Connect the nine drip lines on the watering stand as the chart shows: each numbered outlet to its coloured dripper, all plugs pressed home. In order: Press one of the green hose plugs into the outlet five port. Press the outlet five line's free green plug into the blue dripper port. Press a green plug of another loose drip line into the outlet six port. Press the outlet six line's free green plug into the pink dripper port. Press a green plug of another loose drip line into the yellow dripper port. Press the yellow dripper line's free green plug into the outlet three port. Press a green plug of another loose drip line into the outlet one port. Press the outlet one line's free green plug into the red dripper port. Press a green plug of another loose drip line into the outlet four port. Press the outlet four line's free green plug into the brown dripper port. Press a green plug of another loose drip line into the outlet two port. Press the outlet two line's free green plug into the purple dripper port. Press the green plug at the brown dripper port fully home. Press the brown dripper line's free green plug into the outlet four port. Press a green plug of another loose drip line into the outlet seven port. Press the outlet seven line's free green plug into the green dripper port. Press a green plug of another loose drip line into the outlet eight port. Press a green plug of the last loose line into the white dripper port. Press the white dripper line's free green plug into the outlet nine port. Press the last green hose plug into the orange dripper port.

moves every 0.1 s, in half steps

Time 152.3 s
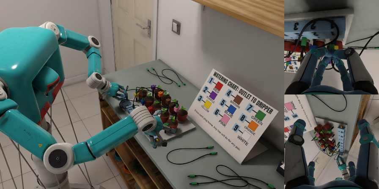C537 R518690448528577558405511531127t500427623i572500623m500572623r428500623e438667392 L478728560572564525433556549001t500505619i505500619m500491621r491500621e425676615

hold
L498502506
L498508509
L498510509
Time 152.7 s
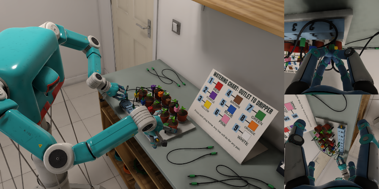C537 R518690448528577558405511531127t500427623i572500623m500572623r428500623e438667392 L478729561573564525433556549001t500505619i505500619m500491621r491500621e424676616

L497510503
L497510500
L498510499
hold
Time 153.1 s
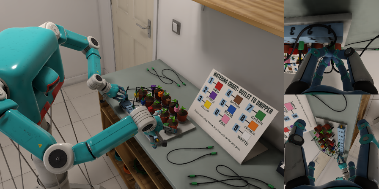C537 R518690448528577558405511531127t500427623i572500623m500572623r428500623e438667392 L478731561573564525434557549001t500505619i505500619m500491621r491500621e424677616

hold
L499504502
hold
hold
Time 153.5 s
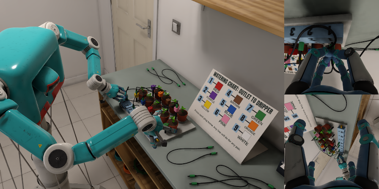C537 R518690448528577558405511531127t500427623i572500623m500572623r428500623e438667392 L478732561573564525434557549001t500505619i505500619m500491621r491500621e424677616

L497508500
L497514500
L497518500
L497522500
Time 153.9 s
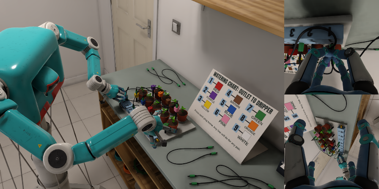C537 R518689448528577558405511531127t500427623i572500623m500572623r428500623e438667392 L478732561573563525434557549001t500506619i505500618m500491621r490500621e423677615

L497526500
L497522500
L496522502r527500480
hold
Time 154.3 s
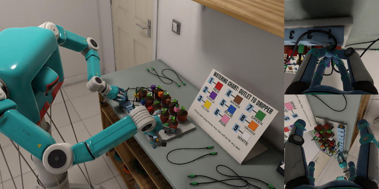C537 R518689448528576558405511531127t500427623i572500623m500572623r428500623e438667392 L478733561574562525435558549001t500506619i505500618m500491621r490500621e423678615

hold
L496512502
L497504500
L499498502
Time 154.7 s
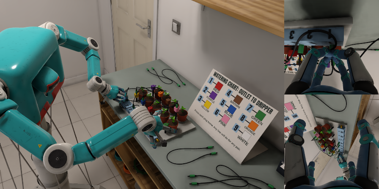C537 R518690448528577558405511531127t500427623i572500623m500572623r428500623e438667392 L478733561573563525434557549001t500506619i505500618m500491621r490500621e423678615

L499494502
hold
Lt500486491
hold
Li479500484
hold
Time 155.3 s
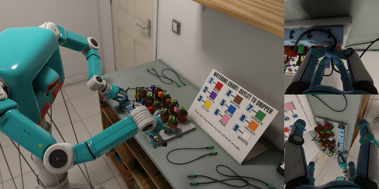C537 R518690448528577558405511531127t500427623i572500623m500572623r428500623e438667392 L478733561572565525433556549001t500505620i505500619m500491622r491500622e423678615

Lt500492494i486500490m500519486r520500486
Lt500502500i499500499m500505496r506500496
Lt500510503i510500504m500494501r495500501
Lt500510503i511500505m500492502r493500502
Lm500492502r492500502
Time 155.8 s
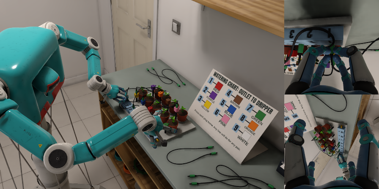C537 R518690448528577558405511531127t500427623i572500623m500572623r428500623e438667392 L478733561573564525433556549015t500515623i513500622m500486622r486500622e423678615

L498492499t500505501i507500502m500492502r492500502
L497472497m500496500r496500500e510486503
L500444497t500501500m500499500r499500500e516474508
L517412504500494500500e525464508
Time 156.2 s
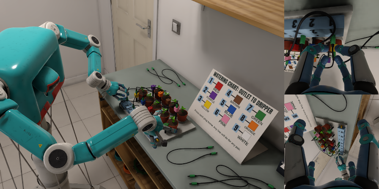C537 R518690448528577558405511531127t500427623i572500623m500572623r428500623e438667392 L479725561572564525433556549023t500518623i518500623m500481623r482500623e425675616

L537388512500488500500m500501500e535454505
L546376520500482500500e539446503
L542374524500480500500t500504500i504500500m500496500r496500500e537444502
L529374531500478500500t500509500i509500500m500491500r491500500e532444503
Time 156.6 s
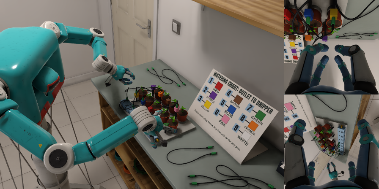C537 R518690448528577558405511531127t500427623i572500623m500572623r428500623e438667392 L488699566568564534427557539026t500520623i519500623m500481623r481500623e432664617

L515374536500476500500e526444503
L493390536500478500500e515450507
L478410536501480498500e511432515
L470456530501488498500r499500500e502434517
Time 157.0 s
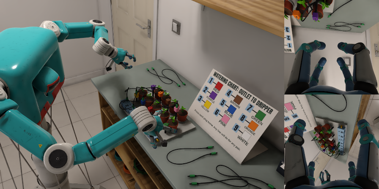C537 R518690448528577558405511531127t500427623i572500623m500572623r428500623e438667392 L486678574563564544423557528040t500526623i527500623m500473623r473500623e436651620

L472490521e492454516
L481506510500498500500e494482508
hold
hold
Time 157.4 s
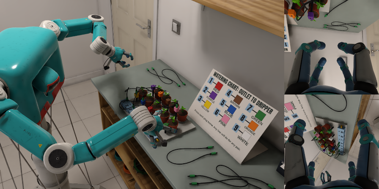C537 R518690448528577558405511531127t500427623i572500623m500572623r428500623e438667392 L483679576562564545422557527040t500527623i527500623m500473623r473500623e435645622

hold
hold
B503500494
B509500485
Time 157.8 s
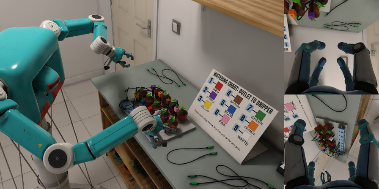C537 R518689447528577558406511531127t500427623i572500623m500572623r428500623e438667392 L484679575563564545423557527040t500527623i527500623m500473623r473500623e436645622

B516499472
R501500498500502500500 B522499460
R501500496 L503498497 B527497451
L503498497 B533496444
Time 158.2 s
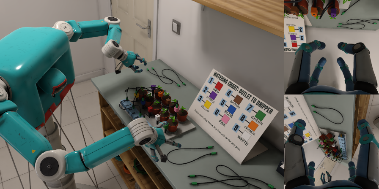C537 R521690427537577553411511545127t500427623i572500623m500572623r428500623e434668385 L505679558568564535427557538040t500527623i527500623m500473623r473500623e460645613

B538494443
B542492442
B543491440
B545489441
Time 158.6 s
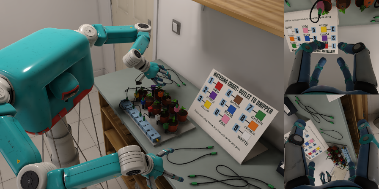C537 R520690393548577543424511564127t500427623i572500623m500572623r428500623e426668372 L535679524574564519438557554040t500527623i527500623m500473623r473500623e503645589

R497498500 B546487444
B546485444
B544483445
B543481449
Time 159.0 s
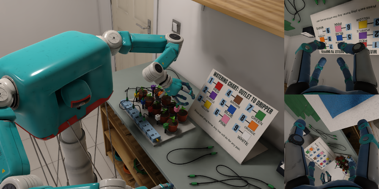C537 R514690360556577531440511580127t500427623i572500623m500572623r428500623e417668361 L558679484577564501451557566040t500527623i527500623m500473623r473500623e541645554

B540479456
B535477462
B529476471
B523474481
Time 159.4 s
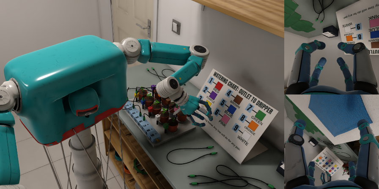C537 R505690336561577522455511588127t500427623i572500623m500572623r428500623e409668353 L569679451576564489463557574040t500527623i527500623m500473623r473500623e566645521

L496496505 B517473492
R499496504 B510471503
L498496506500500500500 B502470513
L496496507 B492470516
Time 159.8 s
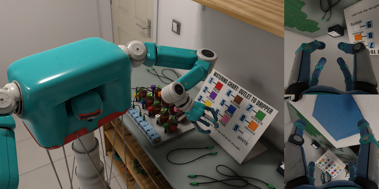C537 R508690331561577521455511589127t500427623i572500623m500572623r428500623e408668350 L572679447576564489463556574040t500527623i527500623m500473623r473500623e572645511

R499492507 B480471499
R496494505 B467475464
R491496498 L494494498 B456477450
R492496501 B446478443
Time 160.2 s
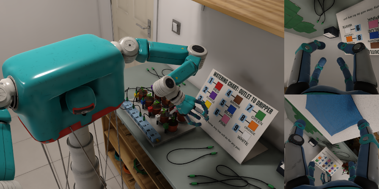C537 R497690341561577520456511589127t500427623i572500623m500572623r428500623e403668357 L563679455576564487464556574040t500527623i527500623m500473623r473500623e564645522

L496496505 B438479439
B434478438
R497498500 B431479436
B432479435
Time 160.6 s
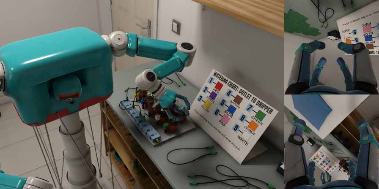C537 R467690356563577514466511593127t500427623i572500623m500572623r428500623e377668381 L545679463574564480472557578040t500527623i527500623m500473623r473500623e553645528

L500498500 B434479435
B441478439
B448478443
R501498498 B460477449
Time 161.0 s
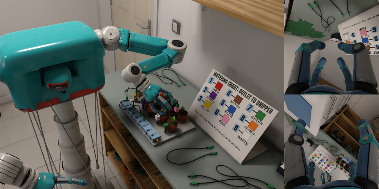C537 R443689372564576508474511596127t500427623i572500623m500572623r428500623e354668405 L530679471572564473479557580040t500527623i527500623m500473623r473500623e543645536

B472477455
L504500498 B485476461
R504500498 B493476472
B493476493
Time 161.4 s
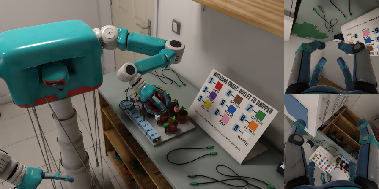C537 R435690374564577506478511597127t500427623i572500623m500572623r428500623e345668414 L526679470571564470482557581040t500527623i527500623m500473623r473500623e541645535

R503498503 L502498504 B490476515
R503492513 B486477525
B481479532
R498498499 L497496500 B478481540
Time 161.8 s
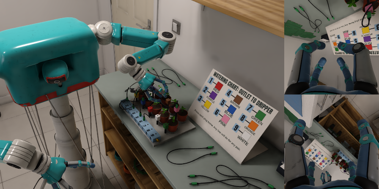C537 R451690388562577516463511592127t500427623i572500623m500572623r428500623e355668414 L526679497574564481470557577040t500527623i527500623m500473623r473500623e533645560

R501498498 B477483547
R503496503500498500500 L500498503 B476485552
B476488551
B477491547
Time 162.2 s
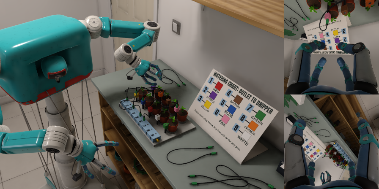C537 R470689410558577528445511583127t500427623i572500623m500572623r428500623e371667415 L521679532577564497456557569040t500527623i527500623m500473623r473500623e515645594

B479494542
B482496539
B486497533
L500498500 B490499524
